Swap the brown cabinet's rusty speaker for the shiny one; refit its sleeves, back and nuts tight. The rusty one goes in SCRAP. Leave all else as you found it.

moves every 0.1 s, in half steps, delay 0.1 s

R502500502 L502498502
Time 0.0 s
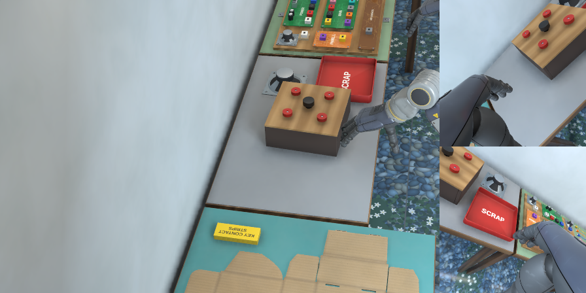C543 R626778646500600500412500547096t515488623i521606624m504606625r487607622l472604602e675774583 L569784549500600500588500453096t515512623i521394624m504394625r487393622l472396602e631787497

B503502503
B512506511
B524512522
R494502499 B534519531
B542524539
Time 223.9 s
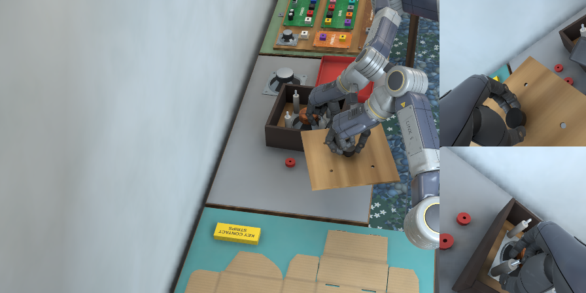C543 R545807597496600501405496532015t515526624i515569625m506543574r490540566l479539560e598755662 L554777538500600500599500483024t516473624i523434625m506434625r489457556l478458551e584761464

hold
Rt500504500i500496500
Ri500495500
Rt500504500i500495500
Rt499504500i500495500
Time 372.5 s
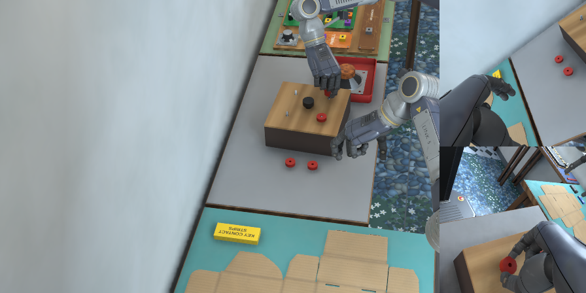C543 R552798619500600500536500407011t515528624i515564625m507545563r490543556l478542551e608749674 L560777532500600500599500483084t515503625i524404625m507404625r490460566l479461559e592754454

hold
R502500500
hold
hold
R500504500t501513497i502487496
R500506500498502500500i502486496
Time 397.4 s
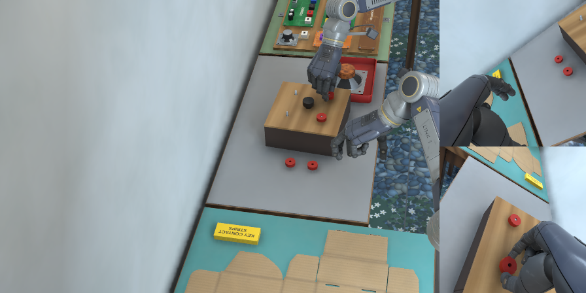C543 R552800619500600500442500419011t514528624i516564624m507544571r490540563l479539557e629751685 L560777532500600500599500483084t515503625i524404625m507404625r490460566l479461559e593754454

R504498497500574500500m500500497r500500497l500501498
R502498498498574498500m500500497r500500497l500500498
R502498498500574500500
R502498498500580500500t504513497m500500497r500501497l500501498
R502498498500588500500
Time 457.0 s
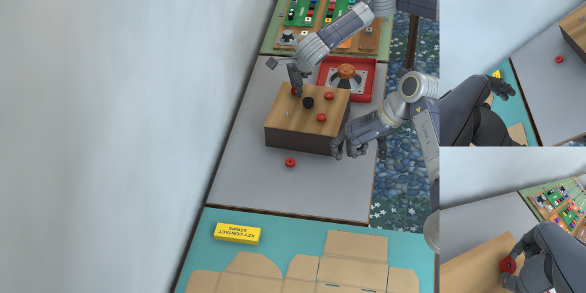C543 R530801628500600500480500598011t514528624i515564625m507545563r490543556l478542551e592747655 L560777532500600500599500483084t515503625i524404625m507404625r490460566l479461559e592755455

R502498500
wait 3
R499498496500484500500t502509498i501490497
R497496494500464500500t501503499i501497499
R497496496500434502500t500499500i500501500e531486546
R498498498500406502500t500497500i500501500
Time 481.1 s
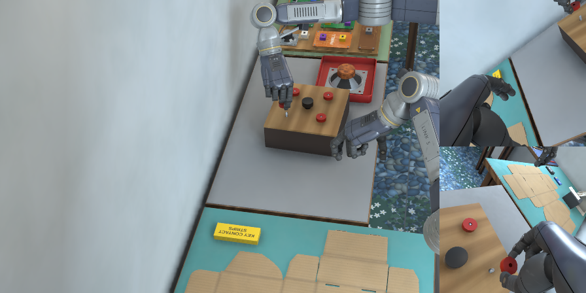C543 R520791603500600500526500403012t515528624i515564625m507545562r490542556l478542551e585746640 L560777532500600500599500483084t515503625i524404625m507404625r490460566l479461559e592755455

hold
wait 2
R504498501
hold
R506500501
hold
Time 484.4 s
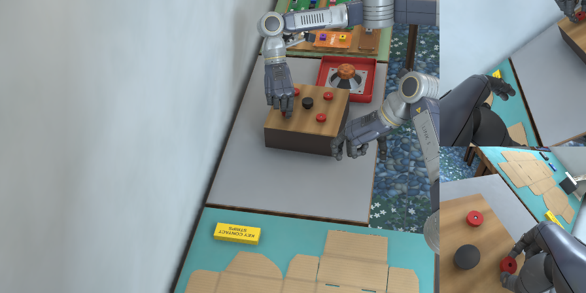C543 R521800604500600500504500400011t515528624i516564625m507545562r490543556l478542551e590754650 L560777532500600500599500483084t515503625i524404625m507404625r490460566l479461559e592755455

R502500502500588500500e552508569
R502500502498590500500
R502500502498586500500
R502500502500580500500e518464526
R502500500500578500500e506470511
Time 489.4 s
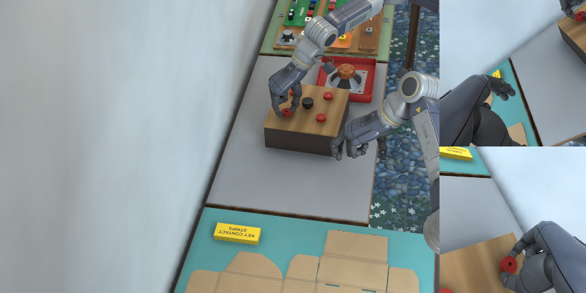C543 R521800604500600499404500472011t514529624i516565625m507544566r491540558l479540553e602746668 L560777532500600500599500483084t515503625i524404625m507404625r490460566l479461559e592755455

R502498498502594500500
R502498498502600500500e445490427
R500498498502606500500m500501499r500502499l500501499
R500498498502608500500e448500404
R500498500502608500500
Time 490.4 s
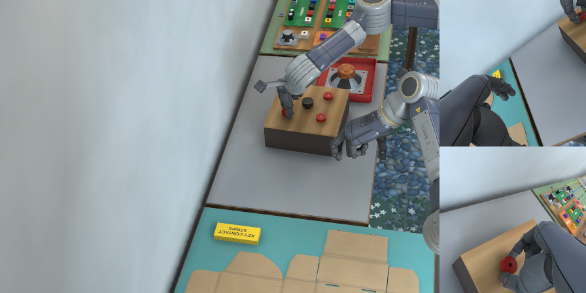C543 R522800604501600500481501598011t514529624i515565625m507545562r490543556l478542551e583746632 L560777532500600500599500483084t515503625i524404625m507404625r490460566l479461559e592755455

hold
R500498500500484500500t503509498i501491498e501490510
R500498498500464500500t501503499i500497499
R498498500500434500500t499499500i500501500
R498498500500404502500t499497500i501502500e531488589
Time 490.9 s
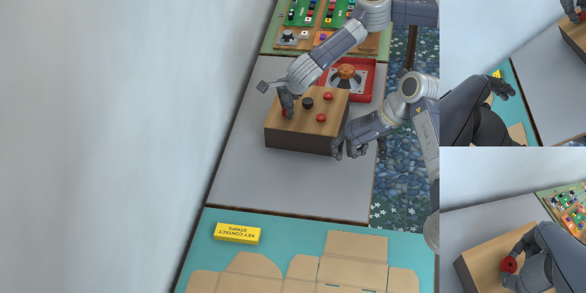C543 R522800604500600499470501596012t515529624i515566625m507545562r490543556l478542551e583744635 L560777532500600500599500483084t515503625i524404625m507404625r490460566l479461559e592755455

R502498502500394502500t499496500i501503500
R505498503500392500500t499495500i500504500m500500501e548494596
R505498503500392500500t500496500m500499505r500497503l500499501
R502498502498394500500m500499506r500498506l501498505e553504575
R502498502498404500500t501499500m500500506r500499505l500499504e544500556
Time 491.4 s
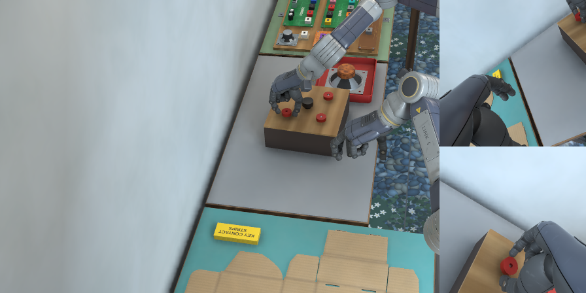C543 R521800604501600500404500528020t514523624i515571625m507545564r490542557l478541551e595743659 L560777532500600500599500483084t515503625i524404625m507404625r490460566l479461559e592755455

R500498502498416502500m500500506r500500503l501499506
R500498502498422502500m499499505r500500502
R500498502498426500500m499500502r500500502l501499504
R500500502500426500500m500500502r500500502l500500502e499534496
R502500502500424502500r500500502
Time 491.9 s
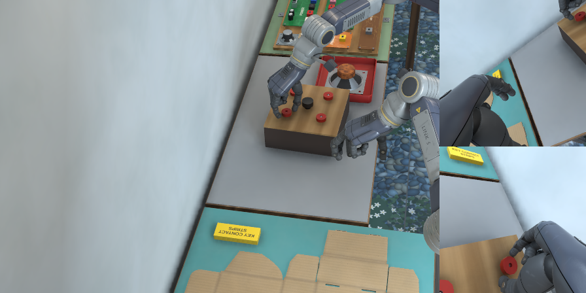C543 R521800604501600500414500450021t515522624i515571625m506544573r490540563l479539558e603748669 L560777532500600500599500483084t515503625i524404625m507404625r490460566l479461559e592755455

R502498500500418502500r500500502
R502500500500414500500r500500502
R502500500500412500500e451500436
R502500500500410502500
R502498500500416502500t500505500i500495500
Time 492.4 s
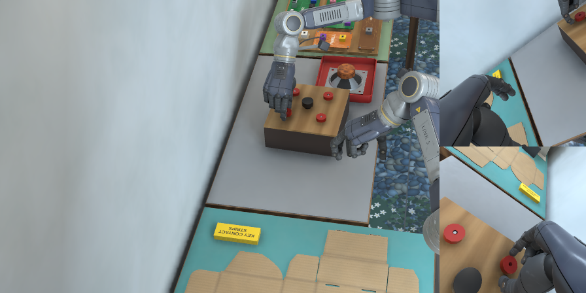C543 R521801604501600500475500403021t515522624i515571625m506544574r490540566l479539560e595754659 L560777532500600500599500483084t515503625i524404625m507404625r490460566l479461559e592755455

R502500500500430502500
R502498502500458502500t500505500i500495500
R504496501502500500500t500504500i500495500
R505498503502538500500t500501499i500498499
R505500505500564500500t501506498i501494498m500500498r500500498l500500499e540516583
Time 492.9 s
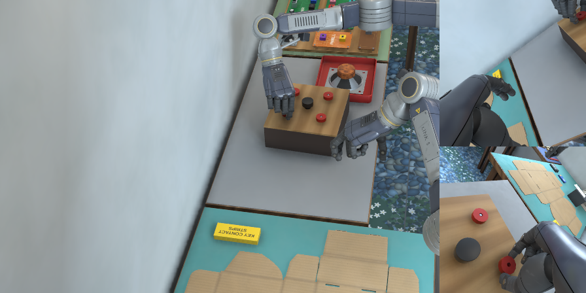C543 R521800603500600500522500402013t515526625i515566626m507544574r490540566l479539560e586751643 L560777532500600500599500483084t515503625i524404625m507404625r490460566l479461559e592755455

R505498503500578500500t502511497i501489497m500500497r500500497l501500497
R504498501500586500500t503513497i502486496m500500497r500500497
R502498502500590500500t503512497m500500497r500500497l501500497e549498564
R502498502498588500500t503513497m500500497r500500497
R504498499498582502500m500500497r500500497l500500498e525462535
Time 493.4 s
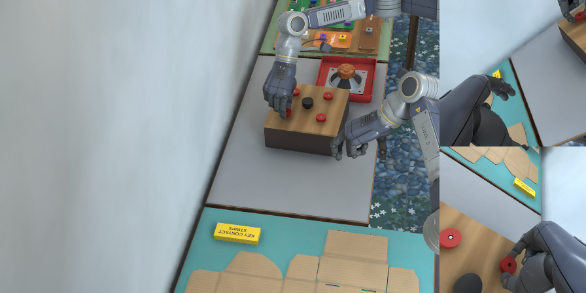C543 R521800604501600500451501413012t514528624i516565625m507544571r490540563l479539556e599753664 L560777532500600500599500483084t515503625i524404625m507404625r490460566l479461559e592755455

R504498499500578502500m500500497r500500497l500500498
R504498499500576500500e500466502 Le498500502
R504498499500576500500m500500497r500501497l500501498
R504498497500576500500
R504498497500582500500t504512497m500500497l500501498
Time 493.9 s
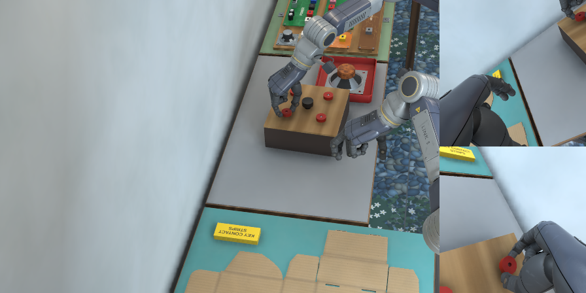C543 R521800604500600500405500470011t514528624i516565625m507544566r490540558l479540553e602744668 L560777532500600500599500483084t515503625i524404625m507404625r490460566l479461559e592755455

R502498498500590500500m500501498r499501499e459478449
R502498498500598500500
R501498496502606500500e443496413
R499498496502608500500r500502499l500501499
R500498498502608500500e453510397
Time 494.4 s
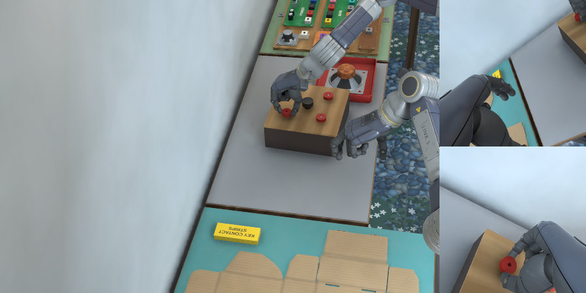C543 R521800604501600499416501554012t514528624i516565625m507545563r490542557l478541551e591740653 L560777532500600500599500483084t515503625i524404625m507404625r490460566l479461559e592755455

R502498498502600500500
R500498498502578502500
R500498498502544502500t502507498i500493498
R500496498500502500500t500501500i500499500e497496492
R500498500500460500500t500498500i500501500e509486533
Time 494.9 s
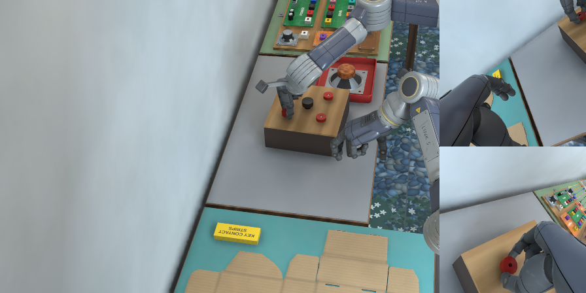C543 R521800604500600500478500598012t514528624i515565625m507545563r490543556l478542551e583743633 L560777532500600500599500483084t515503625i524404625m507404625r490460566l479461559e592755455

R500498502500422502500t501496500i501501500
R502498502500400500500t501496500i501503500e535484592
R502498502500392500500t500497500
R502498502498392500500t500498500i500502500m500500502r500499501l500499501e552500594
R502498502498396500500i499502500m500499505r500499502l501497503
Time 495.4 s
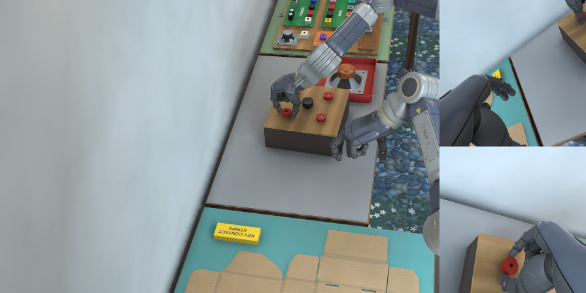C543 R521800604501600500418500558018t514524624i516569625m507545563r490543556l478542551e590740652 L560777532500600500599500483084t515503625i524404625m507404625r490460566l479461559e592756455

R502498502498402502500m500498507r500498506l500499504e550500566
R502498502498414502500t501499501m500499507r500499504l500499503
R500498502498422500500m500500505r500497504l501500505e527514531 Le498500500
R500500500498426500500r500498503
R500498502500428502500m499500502r500499503l501500504
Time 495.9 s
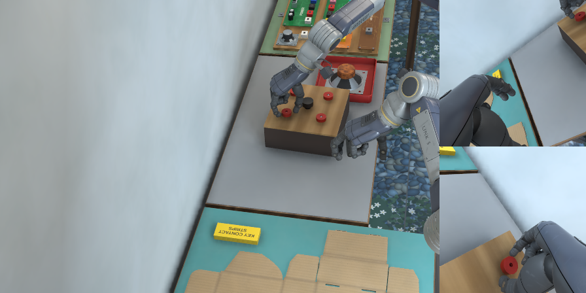C543 R522800604501600500404501473020t515522625i515571625m507543572r490540561l478539556e601741668 L560777532500600500599500483084t515503625i524404625m507404625r490460566l479461559e592755455

R500498502500428502500l500500502
R500500502500426500500r500500502
R502500500500420500500r500501501
R502500500500416502500r500501501
R502500500500414502500
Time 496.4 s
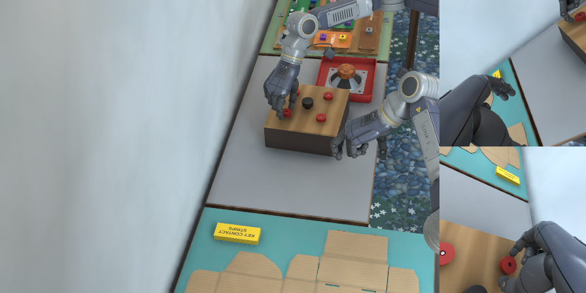C543 R521800604501600500445500416020t515522625i515571625m506543574r490539565l479539559e600753665 L560777532500600500599500483084t515503625i524404625m507404625r490460566l479461559e592755455

R502500500502412500500
R502498500502416500500t500506500i500495500
R502498500500430502500
R504498501500460502500t500506500i500495500
R504498501500500500500t500502500i500499500
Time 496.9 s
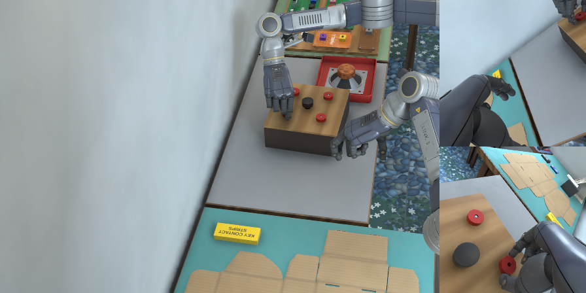C543 R521800604500600499520499402014t515526625i515568625m506543574r490540566l479539559e587751644 L560777532500600500599500483084t515503625i524404625m507404625r490460566l479461559e592755455

R505498503502536500500t500506498i500496499l500500499e523508551
R503500504502564500500t501509497i501493498m500500497r500500497l500500497
R504500501500580500500
R504498501498586500500t503509498i501492498m500500497r500500497l501501497e554508579
R504496501498590500500t503510498i501491498m500500497r500500497l501501498
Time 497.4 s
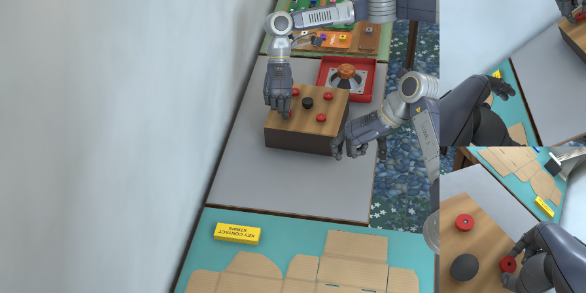C543 R521801604500600501482501402011t513528624i516566625m506543571r490540563l478539557e594754657 L560777532500600500599500483084t515503625i524404625m507404625r490460566l479461559e592755455

R504496499500588502500t504511497i501490497m500500497l501501498
R504498497500582502500t504512497i501488497m500500497r500500497l500500498
R504498497498576500500t504513496m500500497l500500498
R504496497498574500500t504513497m500500497r500501497l500500498
R504496497500576500500m500500497l500501498
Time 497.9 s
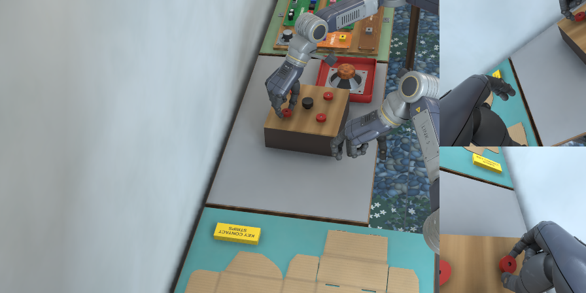C543 R521801604501600500417500444010t513529624i515565625m506543567r490540559l479540554e603748669 L560777532500600500599500483084t515503625i524404625m507404625r490460566l479461559e592755455

R501498496500576502500i502487496m500501498
R501498496500582502500m500501498r499501499l500501499
R501496496500592500500e454478444
R501498496500600500500
R499496496502604500500i502488497m500501500r500501499e443496413
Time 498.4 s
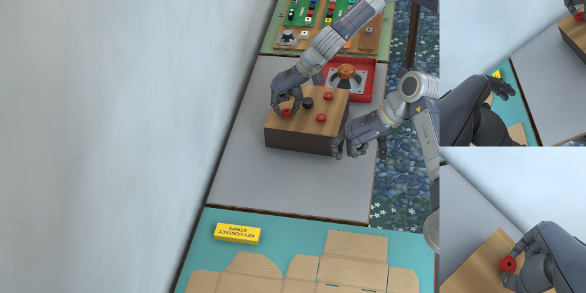C543 R521801604501600499402501518011t513529624i515565625m506544563r490542557l478542551e597741662 L560777532500600500599500483084t515503625i524404625m507404625r490460566l479461559e592755455

R499496496502608500500
R499496496502610502500e453506394
R499496496502598502500
R500496498500576500500t506514496r500501499
R500498498500550500500
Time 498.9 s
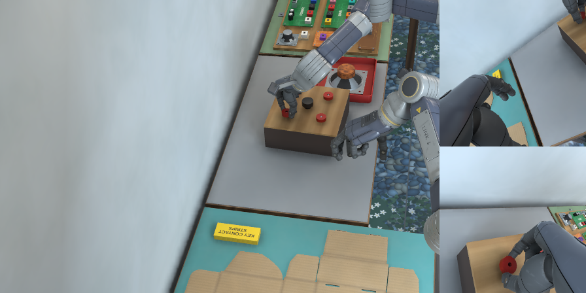C543 R522800604500600500461500592012t512528624i515565625m506545563r490542556l478542551e584742638 L560777532500600500599500483084t515503625i524404625m507404625r490460566l479461559e592755455

R500496498500524502500
R498496500
hold
hold
R496496501500484500500t503507498i501493498
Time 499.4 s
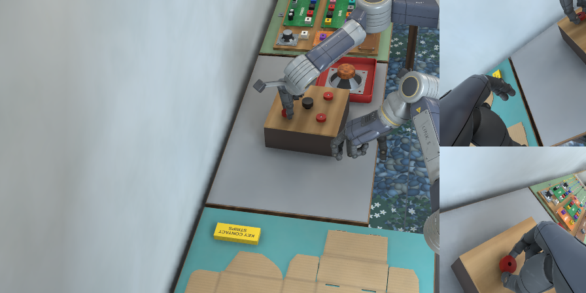C543 R522800604500600499483501599011t513529624i515566625m506545563r490543556l478542551e582744632 L560777532500600500599500483084t515503625i524404625m507404625r490460566l479461559e592755455

R494496499500464502500t500501500i500499500e504490528
R494496501500434502500t500499500i500501500
R498498500500404502500t500498500i500502500e531484589
R502498502500394500500t501497500i500504500
R505498503500392500500t500495500i500504500m500500502r500499502l500499501e547490592
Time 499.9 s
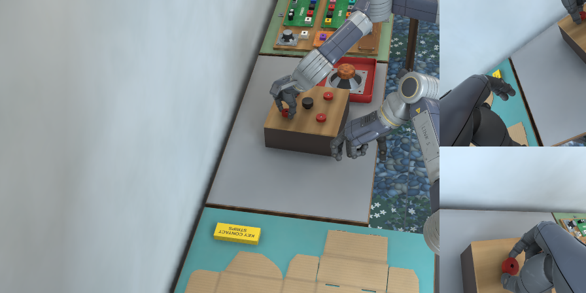C543 R521800603500600500438500579014t513527624i515567625m506545563r490543556l478542551e586741644 L560777532501600500599500483084t515503625i524404625m507404625r490460566l479461559e592755455

R503498504498394500500t501496500m500499505r500498504l501498503
R502498502498398500500m500500506r500499503l500499503e553508575
R502498500498408502500m500500506r500499506l500499505e544500554 Le500496500
R500498502498418502500t501500500m500500503
R500496502498424500500m500500502r500500504l500500503
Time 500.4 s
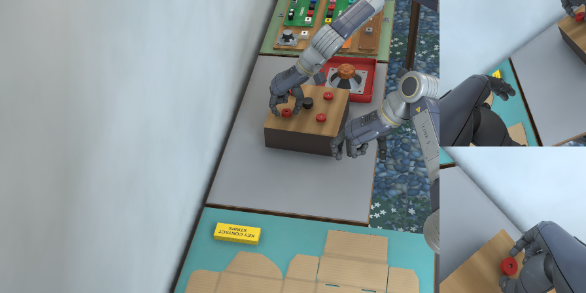C543 R521801604500600500400501493021t514522624i515572625m506545569r490541560l478540555e599740665 L560777532500600500599500483084t515503625i524404625m507404625r490460566l479461559e592755455

R500498502498426500500m500500502r500500502
R500500502500428502500m500500502r500500502l501500501e504540501
R502500502500428502500m500500502l501500501
R502498500500422500500m500500502r500499501
R502498500500414500500l500499501
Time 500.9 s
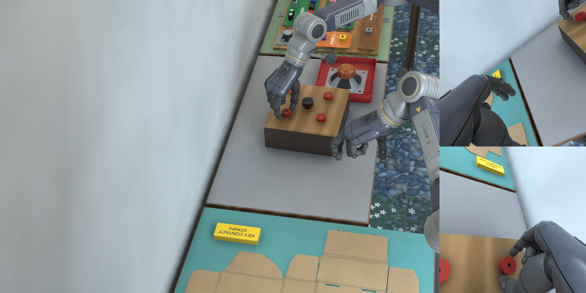C543 R521800604500600500428500430021t515522624i515572625m506544572r490541565l479540558e602750668 L560777532500600500599500483084t515503625i524404625m507404625r490460566l479461559e592754455

R502500500500412502500m500499501
R502500500500414502500
R502500500502416502500t500504500i500495500
R502498500502426502500
R502498500500444500500t500504500i500494500
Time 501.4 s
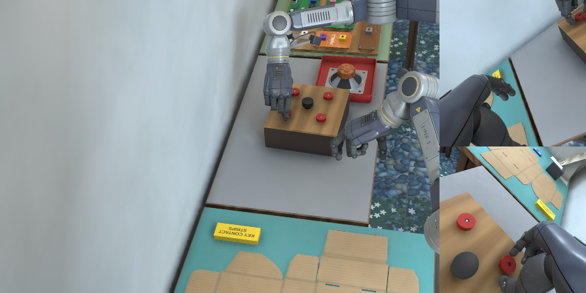C543 R521801604500600500502500400019t515523624i515571626m506543574r490540566l478539559e590753651 L560777532500600500599500483084t515503625i524404625m507404625r490460566l479461559e592755455

R504498501500484500500t500504500i500495500
R505498503502524500500t500504500
R503500506502554500500t500503499i500497499e535514574
R503500504500574500500t502506498i501492497m500500498r500501498l501501498
R505498503498584500500t503511497i502487496m500500497r500500497
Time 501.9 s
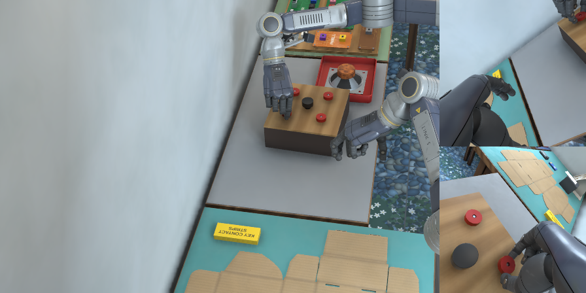C543 R520800604500600501505501400012t513527624i515565626m506543574r490540566l478539559e589752649 L560777532500600500599500483084t515503625i524404625m507404625r490460566l479461559e592755455

R504498501498590500500t503513497i502487496m500500497r500500497l501500497e553504573
R506498499500590500500t504513497i502487496m500500497r500500497l500500498
R506496499500584502500m500500497r500500497l500500498
R506498497498578502500m500500497r500500497l500500498e517462524
R506498497498576500500m500500497r500500497l501501498e503464508
